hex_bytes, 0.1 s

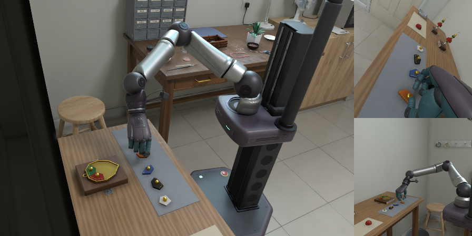R -40 702 779, 0 100 0, 30 0 -95, 9, tips 17 30 106, 18 64 108, 6 44 74, -10 40 66, -21 39 60. Camera 721, 6 57 82, 99 -11 0

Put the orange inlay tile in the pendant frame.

804805832800800800E70800800800800800800800800800800800800800800800
